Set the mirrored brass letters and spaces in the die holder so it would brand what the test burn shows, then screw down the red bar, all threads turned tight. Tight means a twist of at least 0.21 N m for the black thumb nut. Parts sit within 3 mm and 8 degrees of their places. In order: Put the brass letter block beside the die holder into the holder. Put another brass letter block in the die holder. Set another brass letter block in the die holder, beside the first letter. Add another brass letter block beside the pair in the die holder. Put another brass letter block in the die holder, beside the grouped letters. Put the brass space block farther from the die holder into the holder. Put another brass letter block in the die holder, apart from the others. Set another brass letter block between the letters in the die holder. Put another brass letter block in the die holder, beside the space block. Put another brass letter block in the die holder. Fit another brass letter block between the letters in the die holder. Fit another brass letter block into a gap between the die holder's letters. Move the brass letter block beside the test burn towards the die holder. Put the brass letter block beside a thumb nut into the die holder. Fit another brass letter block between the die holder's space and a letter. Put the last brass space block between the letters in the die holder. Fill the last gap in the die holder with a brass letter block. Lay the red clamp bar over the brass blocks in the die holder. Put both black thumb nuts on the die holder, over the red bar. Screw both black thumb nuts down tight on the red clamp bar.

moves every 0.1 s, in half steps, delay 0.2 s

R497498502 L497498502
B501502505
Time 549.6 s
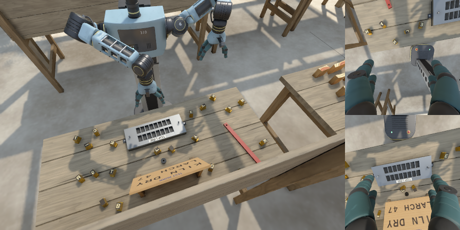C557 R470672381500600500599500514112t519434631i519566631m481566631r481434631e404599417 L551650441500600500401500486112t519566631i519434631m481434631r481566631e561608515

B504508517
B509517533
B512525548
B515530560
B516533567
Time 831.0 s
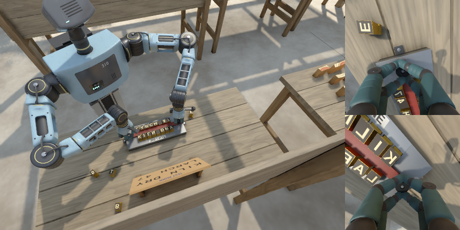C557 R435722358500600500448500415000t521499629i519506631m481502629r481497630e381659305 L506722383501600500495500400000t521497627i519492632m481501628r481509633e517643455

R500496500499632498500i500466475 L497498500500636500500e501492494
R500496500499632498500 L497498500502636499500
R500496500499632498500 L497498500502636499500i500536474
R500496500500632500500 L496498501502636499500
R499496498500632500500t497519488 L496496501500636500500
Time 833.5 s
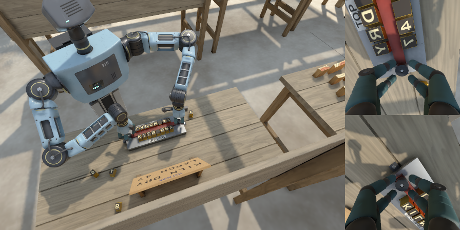C557 R436721359500600500527500596024t519480631i519520631m481520631r481479631e375680315 L506721383501600500488500599024t519520631i519480631m481480631r481520631e517640454

R497498500500372500500 L497498500498366501500
R498500501500370500500 L498500501498364501500
R498500501500370500500 L498498501500364500500e500500497
R498500501501370502500 L498498501500366500500
R497498500501370502500 L497498500500366500500
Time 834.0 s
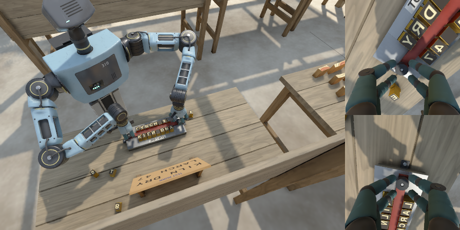C557 R436720359500600499441501581024t519480631i519520631m481520631r481479631e377673311 L506720383500600500412500548024t519520631i519480631m481480631r481520631e517641455

R497498500500370500500 L498500501499364498500
R497498500500370500500 L498500501499364498500
R498500501500368500500 L498498501497364500500e500500500
R498500501500368500500 L496498501498364501500
R498498501500370500500 L496498501498364501500
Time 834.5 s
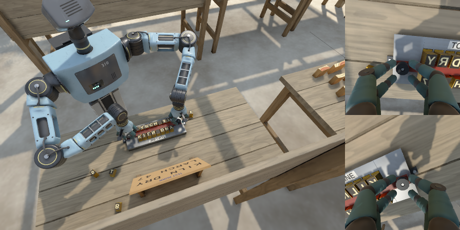C557 R436720358500600500400500496024t519480631i519520631m481520631r481479631e379666308 L506720383501600500413501451024t519520631i519480631m481480631r481520631e517642455

R497498500500370500500 L497498500500366500500
R497498500500370500500 L498498501500366500500
R497498500501370502500 L498498501500364500500
R498498501500370500500 L498498501498364501500e500500500
R498500501500370500500 L497500500498364501500
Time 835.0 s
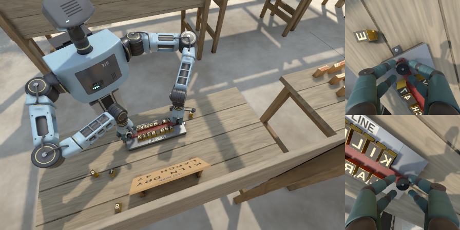C557 R436720358500600499448499415024t519480631i519520631m481520631r481479631e381660306 L506720383500600500495500400024t519520631i519480631m481480631r481520631e517642455

R497500502500370500500 L497500500500364500500
R497500500501370502500 L498498501500364500500
R497498500501370502500 L498498501500366500500
R497498500501370502500 L498498501500366500500
R497498500500370500500 L497500500500364500500e500504497
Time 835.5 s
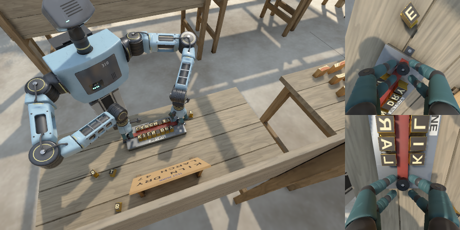C557 R436720359500600499541500409024t519480631i519520631m481520631r481479631e383655305 L506720383500600500582500443024t519520631i519480631m481480631r481520631e516643456

R497500500500370500500 L497500500498364501500
R498500501500370500500 L497498500498364501500
R498500501500370500500 L497498502498364501500
R498498501500370500500 L497498502500364500500e500500497
R497502500501392502500t500505500i500495500m500495500r500505500 L498502501500390500500t500495500i500504500m500505500r500495500
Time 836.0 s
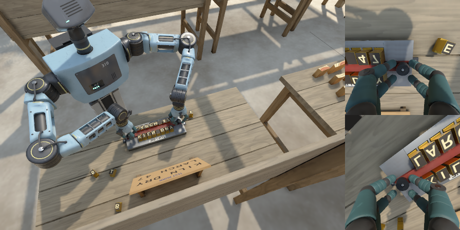C557 R436720358500600499596500473024t519480631i519520631m481520631r481479631e384650304 L506720383500600500595500530024t519520631i519480631m481480631r481520631e516645456

R497508500501434502500 L497510500500432500500
R497512500t500505500i500495500m500495500r500505500 L497510500t500495500i500504500r500495500
Rt500505500i500495500m500495500r500505500 L498508501t500495500i500504500m500505500r500495500
Rt500505500i500495500m500495500r500505500 Lt500495500i500504500m500505500r500495500
Rt500505500i500495500m500495500r500505500 Lt500495500i500504500r500495500
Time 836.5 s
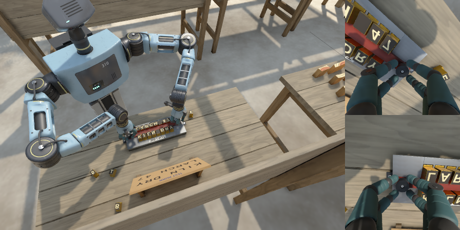C557 R436722358500600500592500540014t519485631i519515631m481515631r481484631e386647304 L506722383500600500553500585015t519515631i519484631m481484631r481515631e516645456

Rt500505500i500495500m500495500r500505500 Lt500495500i500504500m500505500r500498500
Rt500505500i500495500m500495500r500506500 Lt500495500i500504500m500505500r500501500
Rt500505500i500495500m500495500r500506500 Lt500495500i500504500m500505500
R498500501499522498500i500495500m500494500r500506500 L496498501500524500500i500504501m500506500
R498500501499564498500t500509495i500486493m500485493r500515493 L496498501500568500500i500505500m500507499
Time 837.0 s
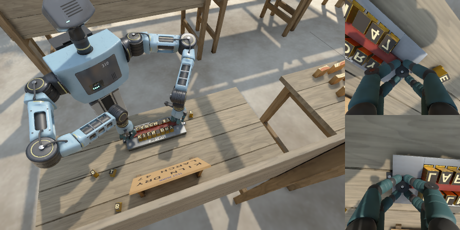C557 R436722358500600500592500540001t519492631i519509631m481510632r481490632e386648304 L506722383500600500553500585002t519507631i519489631m481489632r481512631e516645456

R498500501500602500500t500519490i500473484m500472484r500528484e494512499 L497500502500606500500i500505500
R498500501500624500500t500525485i500465475m500464474r500535474 L497500502502628499500t500493497i500508496m500510496r500491497
R497498502500630500500m500467476 L497500502502634499500t500485492i500521488m500522487r500477489
R497496502499630498500m500470477r500529478 L497498502502636499500t499477486i500532478m500532478r500468480
R497498502499630498500 L498498504500636500500t499479486i500532477m500532476r500468479e501494494
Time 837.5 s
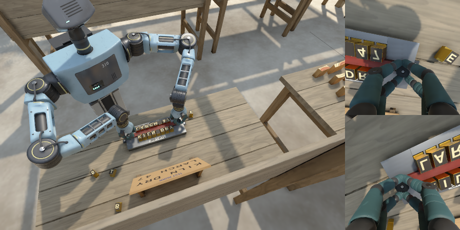C557 R436722358500600500598500482000t521497630i519504630m481503630r481498630e385650304 L506722383500600500592500540000t519504631i519493631m481495631r481510631e516645456

R498498504499630498500 L500496503499636498500
R498496504499630498500t497520487 L498496504499636498500t498482488m500525480
R498496504500632500500 L498496504500636497500t498483489i500533476
R498498504500632500500 L500498503502636499500e501492492
R500498503500630500500 L498498501502636499500i500534475m500523482r500468478
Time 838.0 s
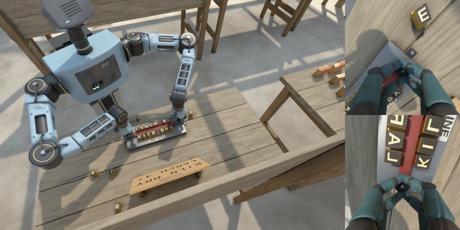C557 R435722358500600500541500409000t521498629i519505631m481503630r481498630e383655305 L506722383500600500582499443000t520499628i519492632m481502627r481509631e516644456

R500496503499630498500 L498498501500636500500
R500496503499630498500 L498500501500636500500r500467477
R500496503500632500500 L498500501500636500500e501494494
R500498503500630500500 L497500500502636499500
R500496503500630500500 L497500500502636499500
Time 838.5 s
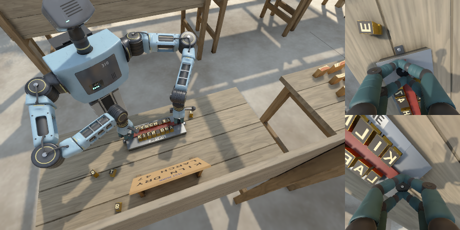C557 R435722358500600499455500411000t521498629i519506631m481503630r481498630e381661306 L506722383500600500505500400000t520497627i519491632m481504626r481510631e517643455

R498496501499630498500 L496500501500636500500m500521484
R498496501499632498500 L496500501500636500500e501494494
R498496501499632498500 L496498501500636500500
R498496501502630499500i500465474 L496498501500636500500
R498496501502630499500i500466475 L496500501500636500500
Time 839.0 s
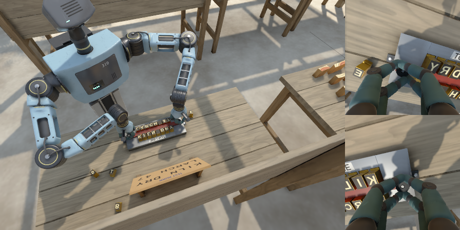C557 R436722358500600499400500497000t521499629i519506631m481503630r481498630e379667308 L507722383500600500412500452000t520496626i519490632m481504626r481511632e517642455

R498496501500630500500 L496500501500636500500
R498496501500632500500 L496500501502636499500e501494492
R498496501499630498500 L494500502502636499500
R497496502499630498500i500465474 L494500502502636499500
R497498502499630498500t498516490i500468477m500473480r500526481 L497500502500636500500t499489493i500534477m500518487r500469479
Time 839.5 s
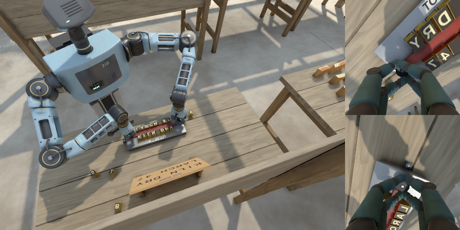C557 R436722358499600500434500575000t521499629i519507632m481503630r481498630e377674311 L507722383500600500408500540000t520496626i519489633m481504626r481511632e517641454

R497496502499632498500t499502497i500486490m500489492r500510492 L497500502500636500500t499503500i500519489m500502497r500483490e501494494
R497496502500608497500t499487502i500506498m500509500r500490500 L497498502500612500500t499518504i500499497m500483504r500501498
R496496501502566499500t498482502i500514499m500518501r500483501 L496498501502568499500t499521505i500491499m500476506r500508500
Rt498482503i500518501m500520502r500481502 Lt499521505m500475506r500511501
R497498500500508500500t498488501i500516501m500517501r500484501 L496502501t499515502i500491500m500476505
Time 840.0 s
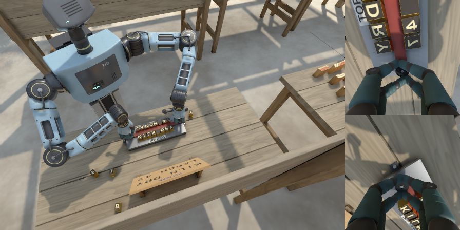C557 R436722359500600500528500596000t521493629i519507630m481505629r481494629e374681316 L506722383500600499489501599000t520503627i519489631m481500626r481510630e517640454

Rt499496501i500506501m500506501r500493501 L497502500t500506501i500496500m500482503
Rt499500500i500500501m500500501r500499500 L499500498500500500500t500501500m500494501
Ri500497500m500497500r500503500 L498498501m500503500
Rt500501500
R497496502 L498494501m500505500
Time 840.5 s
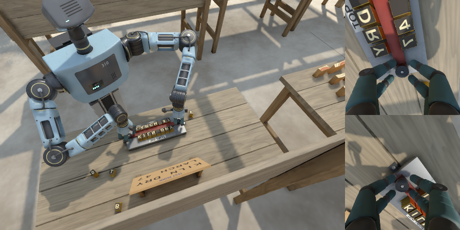C557 R436722358500600500535500594028t518479631i519522631m481522631r481477631e374682316 L506722383501600500496500600025t519521631i519480631m481474631r481520631e517639454

R496490501 L497488500
R497486500500476500500 L497486500500476500500
R497490500500434500500 L498490501500432500500
R498496501500398500500 L498494501500392500500
R498498501500378500500 L498498501498370501500e500502500
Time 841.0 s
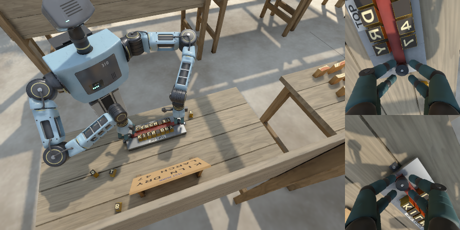C557 R436721358500600500528500596024t518480631i519520631m481520631r481480631e374682316 L506721383500600500488500599025t519521631i519480631m481480631r481520631e517639454

R497498500500374500500 L497498500498366501500
R497498500500372500500 L497498500498364501500
R497498500500372500500 L497498500500364500500
R498500501500370500500 L498500501500362500500
R498500501500370500500 L498500501499364498500e500500497
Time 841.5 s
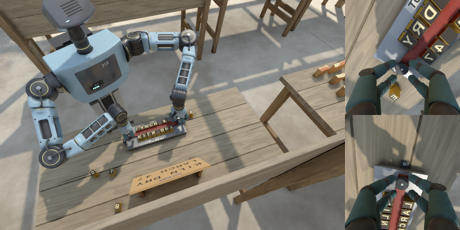C557 R436720358500600500442500581024t518480631i519520631m481520631r481480631e376675312 L506720383500600500412500548025t519521631i519480631m481480631r481520631e517640454

R498500501500370500500 L498498501499364498500
R497498500500372500500 L497498502500364500500
R497498500500372500500 L497498500498362501500
R497498500500370500500 L497500500498362501500
R498498501500370500500 L497500500500364500500
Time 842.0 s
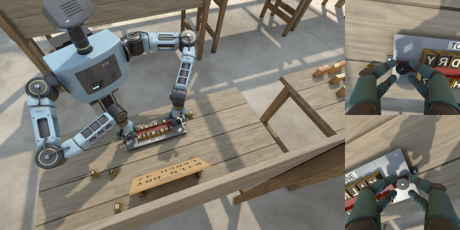C557 R436720359500600500400500498024t518480631i519520631m481520631r481480631e378668308 L506720383500600500413500450025t519521631i519480631m481480631r481520631e517641455

R498498501500370500500 L498498501500364500500e500500497
R497500500500372500500 L497498502500364500500
R497500500500372500500 L496498501499364498500
R497500500500372500500 L496498501500364500500
R498498501500370500500 L497498500500364500500
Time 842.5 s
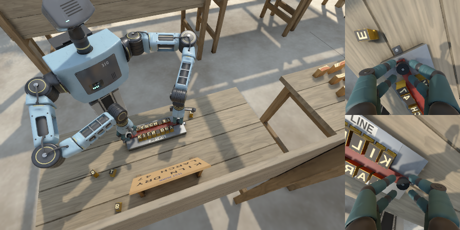C557 R436720358500600500445500416024t518480631i519520631m481520631r481480631e380662306 L506720383500600500498500400025t519521631i519480631m481480631r481520631e517642455

R498498501500370500500 L500498500498362501500e500504500
R498498501500370500500 L498500501498362501500
R497500500500370500500 L498500501500362500500
R497502500500394500500t500505500i500495500m500495500r500504500 L498502501500388500500t500496500i500505500m500506500r500495500
R496510501501436502500 L498508501500432500500
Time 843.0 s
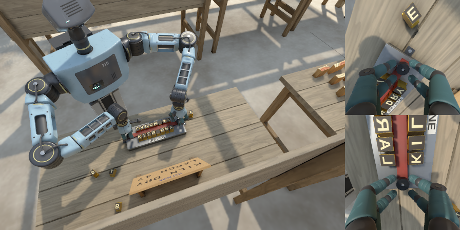C557 R436720359500600500538499407024t518480631i519520631m481520631r481480631e382656305 L506720383500600500584500446025t519521631i519480631m481480631r481520631e517643456

R498512501t500505500m500495500r500504500 L497512500t500496500i500505500m500506500r500495500
R498508501500492500500t500505500i500495500m500495500r500504500 Lt500496500i500505500m500506500r500495500
Rt500505500m500495500r500504500 Lt500496500i500505500m500506500r500495500
R497500500t500505500i500496500m500495500r500504500 Lt500496500i500505500m500506500r500495500
Rt500505500i500495500m500499500r500504500 Lt500496500i500505500m500506500r500495500
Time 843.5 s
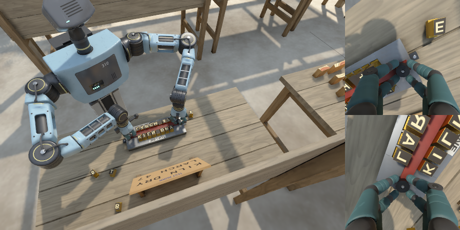C557 R436722359500600500570500429011t518486631i519514631m481514631r481485631e383654305 L506722383500600500599500483013t519515631i519486631m481487631r481514631e516644455

Rt500506500m500501500r500504500 Lt500496500i500505500m500501499r500499500
Rt500500499i500495500r500504500 Li500505500
R497500500500508500500t500499499i500501500r500505500 L498498501500506500500t500492497i500512494m500515493r500486494
R497500500500544500500t500507497i500492497m500491497r500507497 L498498501500544500500t500486492i500522487m500526486r500475486e501492494
R497500500500586500500t500516494i500480490m500478490r500519490 L498498501502586499500t500485492i500523486m500527485r500473485
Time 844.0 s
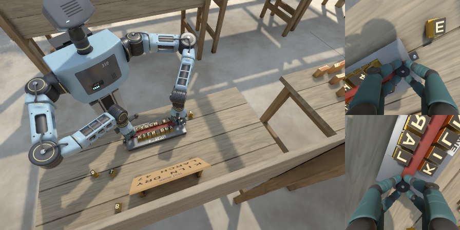C557 R436722359500600500570500429002t519491632i519510631m481514632r481489631e383654305 L506722383500600500599500483004t519511631i519491632m481490632r481513632e516644455

R498500501500616500500t500520490i500474484m500471484r500525484 L498498501500616497500t499486492i500521486m500526484r500474485
R498498501499628498500t500518489i500473482m500473483r500525483 L498496501500628497500t499485492i500524484m500526483r500475485
R497496502499632498500t499517489i500473481m500473482r500527482 L498496501499632498500t499483490i500527481m500528480r500474482
R497496502499632498500t498517490i500472480m500473482r500528481e492520503 L498494501500634500500t499483490i500527481m500529479r500473481e499490496
R498496501500632500500i500471479r500527481 L500494500500634500500
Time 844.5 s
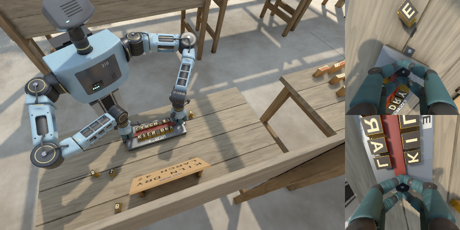C557 R436722358500600500508500400000t520499628i519505629m481504628r481496628e382658305 L506723383501600500565500424000t520505628i519497628m481498629r481504628e517644455

R498496501500632500500m500476483 L499494498500632500500
R498498501500632500500i500468477 L497496500500632497500i500528480r500472481
R498500501499630498500r500529479 L497496500500632497500
R498500501499630498500 L497496500500634500500t498486492i500529479m500529478e501492494
R498500501499632498500r500530478 L497498500500632500500
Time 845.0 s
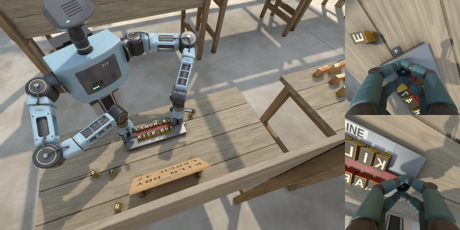C557 R435722358500600500421499438000t520503626i519507631m481500626r481494630e380663306 L506722383501600500473500404000t520502627i519496630m481498630r481503628e517642455

R498500501500632500500 L497498500500632500500i500530478m500531476
R498500501502632499500 L496500501502632499500
R498500501502632499500m500479485 L496498501502632499500i500531477
R498500501499632498500 L496498501502634499500e501492492
R498500501500630500500 L496498501500634500500
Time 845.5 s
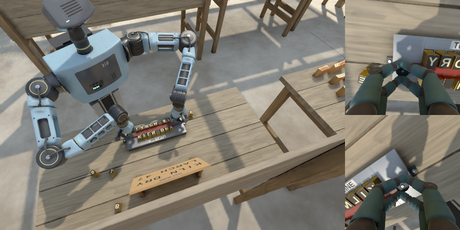C557 R436722358500600500402500522000t520503626i519507631m481499626r481494630e378670309 L506722383501600500408500461000t520501626i519494630m481496631r481501627e517641455

R498500501500630500500t499513492 L496498501500632500500i500531478r500475483
R498498501500632500500t499505496i500477485m500488492r500521486 L496498501502632499500t499495497i500522485m500522484r500484490
R498500501499624498500t499490502i500496495m500506501r500502496 L496498501502626499500t499509503i500503496m500502495r500503500
R496500501499588498500t498479505i500511500m500519505r500488501 L496498501502588499500t499519506i500488500m500486500r500517504
R497500500499546498500t498479505i500515501m500521505r500485501 L494498502500546500500t499519506i500484501m500483501r500520504
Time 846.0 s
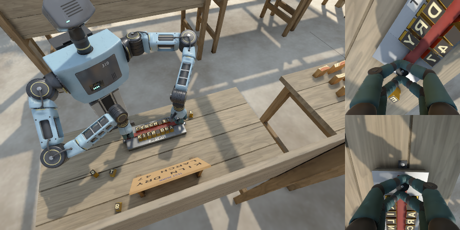C557 R436722358500600500473500596000t521502626i519507631m481500626r481494630e375677313 L507722383501600499423501564000t520500626i519495630m481496631r481501627e517640454

R497502500500516500500t499481504m500520505r500484503 Lt499514504i500485501m500481502r500520504
Rt499492501m500510502r500487502 Li500491501m500485501r500511502
Rt500498500i500502500m500503501r500496501 Li500498500m500495500r500503500
R498498501t500495500i500507500m500506500r500494500 Lt500506500i500496500m500496500r500504500
R498492501t500495500e505490493 L498492501t500506500i500495500m500497500r500505500
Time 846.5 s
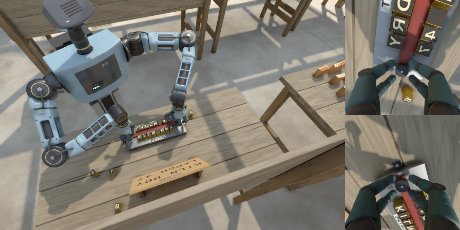C557 R436722358500600500503500600025t519479631i519520631m481521631r481479631e375680315 L506722383501600499445501583025t519520631i519479631m481478631r481521631e517640454

R498486501500492500500e509476485 L497486500500494500500
R497488500500454500500e512462476 L499488498500464500500
R497492500500412500500 L497492500500430500500i500499500e501494494
R497496500500380500500 L497498500500406500500
R497498500500368500500 L498498501500402500500
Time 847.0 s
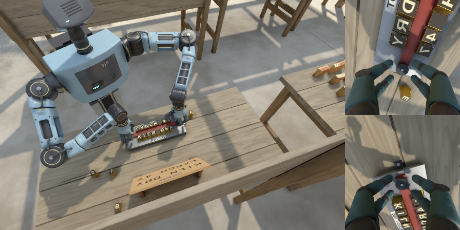C557 R436721359500600499488501599036t519474631i519527631m481527631r481473631e376677313 L506720383500600499436501577036t519526632i519474631m481473631r481526631e517640454

R498498501500364500500 L499500506500430500500
R498500501500364500500 L501502512500462500500
R498498501500364500500 L504506518
R497500500501364502500 L504510522t500494500i500505500m500505500r500494500
R497498500501362502500 L506510521
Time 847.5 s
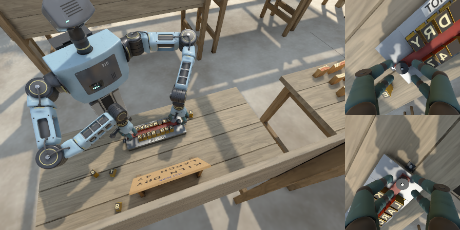C557 R436720358500600499411501545037t519474631i519527631m481527631r481473631e378669309 L507721384501600500406500534036t519526632i519473631m481473631r481527631e517640455

R497500500500362500500 L504506518t500494500i500505500m500505500r500494500
R498498501500364500500 L501502512t500494500i500505500m500505500r500494500
R497500500500364500500 L499500506t500499500i500505500m500505500r500494500
R497498500500364500500 Lt500500499i500501500m500505500r500494500
R497498500500364500500 Lm500505500r500494500
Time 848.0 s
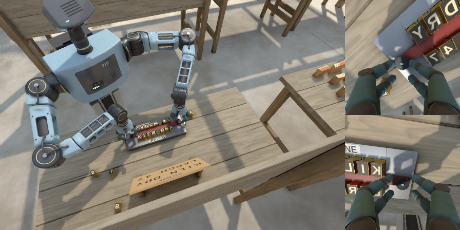C557 R436720358500600500415500447037t519474631i519527631m481527631r481473631e380663306 L508722387500600500406500533025t519519632i519478632m481479631r481519631e516640458

R498498501500364500500 Li500500499m500505500r500494500
R498500501500364500500 Lm500505500r500494500
R498500501500364500500 Lm500505500r500494500
R497500500501364502500 Lm500505500r500494500
R495500497501364502500 Lm500505500r500494500
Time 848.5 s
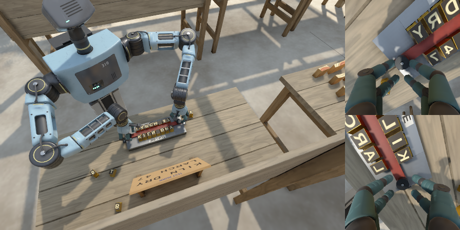C557 R436720358500600499501499400037t519474631i519527631m481527631r481473631e382657305 L508722387500600500406500533027t519520631i519478631m481487631r481511631e516640459

R491502492501370502500 Lm500505500
R487506487500408500500 Lm500505500
R484508482t500505500i500495500m500495500r500505500 Lt500496499i500506499m500506498r500493497
R485508484 Lt500487495i500520492m500519489r500480488
R486506485t500505500i500495500m500495500r500505500 Lt500479491i500532485m500529480r500469478
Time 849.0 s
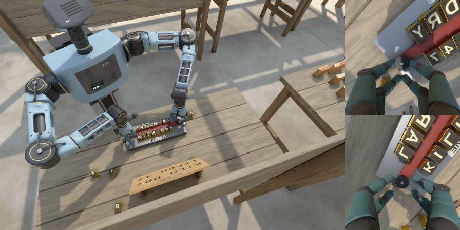C557 R434721357500600500578500437037t519474631i519527631m481527631r481473631e382652304 L508722387500600500406500533027t519520631i519478631m481492632r481506632e516640459

R491504492500500500500t500505500i500495500m500495500r500505500 Lt500477489i500535481m500532476r500467474
Rt500501500i500495500m500495500r500505500 Lr500467475
Rt500499500i500500499m500495500r500505500 Li500534482m500531477
Ri500500499m500495500r500505500
Rm500495500r500505500
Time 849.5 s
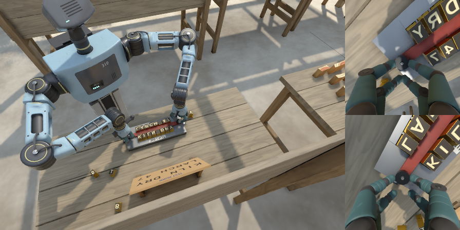C557 R433722355500600500580500440027t519478631i519522632m481519631r481481631e379651303 L508723387501600500406500533022t519518630i519480630m481494630r481503631e516640458

Rt500501500m500495500r500505500
Ri500501500m500495500r500505500
Rm500495500r500505500
Rm500495500r500505500
Rm500495500r500505500
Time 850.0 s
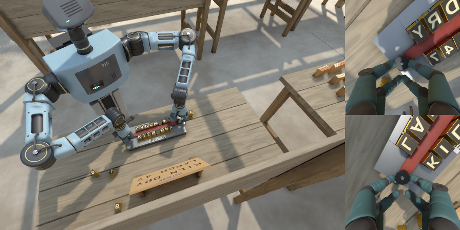C557 R433722354500600500580500440029t519478631i519523631m481512631r481488631e379651303 L508723387501600500406501534022t519518630i519480630m481494630r481503631e516640458

Rm500495500r500505500
Rt500505499i500495499m500495498r500505498
Rt500514495i500481494m500483490r500518490
Rt500522491i500469486m500472481r500528481
Rt500524488i500466482m500469477r500531477
Rt500524489i500466482
Rm500470478
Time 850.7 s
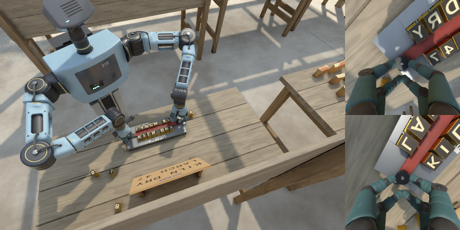C557 R433722354500600500580500440023t519481630i519520630m481505630r481495630e379651303 L508723387501600500406501534022t519518630i519480630m481494630r481503631e516640458

R497498505500524500500 L502498499500520500500
R493498511500566500500 L506498495500556500500
R490498516502606499500 L508498494500568500500
R490498520500628497500 L505498496500548500500
R494498518499612498500e501520504 L502498499500522500500
R497498512500570500500e505508503
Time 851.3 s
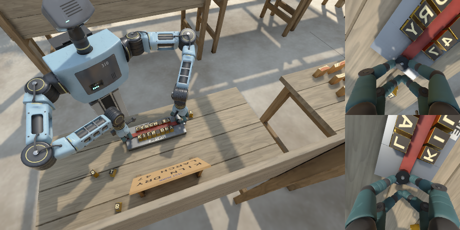C557 R431722355499600500558500419022t518481630i519520630m481505630r481495630e378653303 L509723387501600500416500554021t519518630i519480630m481494630r481503631e516640458

R498498507500532500500e503502500
hold
hold
R497498500
hold
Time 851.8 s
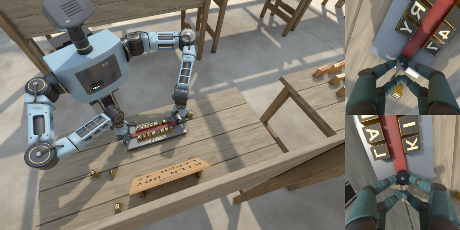C557 R431722358500600500512500401021t518482630i519519630m481505630r481495630e379656304 L509723387501600500422500562021t519518630i519480630m481494630r481503631e516641458

hold
hold
R496498498
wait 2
R497498505500536500500 L502498496500536500500e502490493
R497498510500564500500 L504498492500564500500
R497498510499562498500 L504498492500560500500
L501496494500534500500
hold
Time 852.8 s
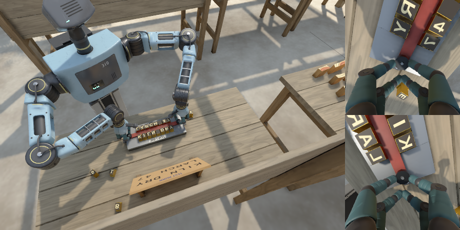C557 R431722359499600500490500400021t518482630i519519630m481505630r481495630e379657304 L510723386501600500437500578021t519518630i519480630m481494630r481503631e516640457

hold
Rt501522490i499467482
R497498500502508499500i499467482 L499498498500506500500
R499498506502538499500i499467482 L501498494500536500500
R502498509500564500500i498467482 L501498489500562500500
R502498509500560500500i498467482 L500498490500558500500
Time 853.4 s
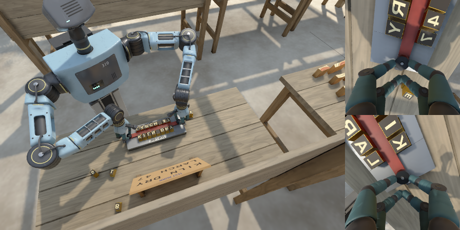C557 R431722359500600499481499402021t518482630i519519630m481505630r481495630e379658304 L510723386501600500446500584021t519518630i519480630m481494630r481503631e517639456

Ri498467482
Ri498467481
Ri498466481
Ri498466481
Ri498466481 Lt500484494i500527487m500525484r500474483
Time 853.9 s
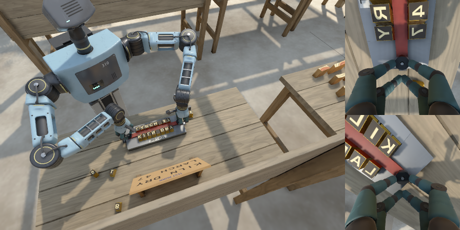C557 R431722361500600500452500412022t517482630i519520630m481505630r481495630e379661305 L511723384500600500473500596021t519518630i519480630m481494630r481503631e517640455

Rt502522491i498466481 L497496500t500494498i500510497m500509496r500491495
Ri498466481 Lt500501500i500499500m500499500r500501500
Ri497466481 Lt500503500i500497500m500497500r500503500
Ri497466481 Lt500504500i500495500m500495500r500505500
Ri497466481 Lt500512500i500488500m500482500r500521500
Ri497466481 Li500491500
Ri497466481 Lt499505501i500497500m500486500r500516500
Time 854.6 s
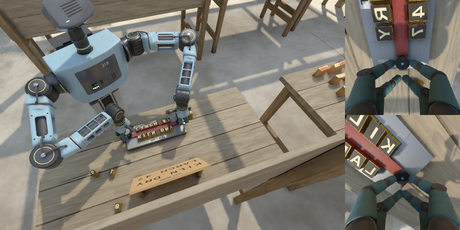C557 R431722361500600500452500412022t518482630i519520630m481505630r481495630e379661305 L511722384500600500473500596030t519523630i519476631m481489631r481508631e517639455

Ri497466481 Lt499498501i500502501
Ri497466481 Li500503500
Ri497466481 Li500502500
Ri497466481
Ri497466481
Ri497466481
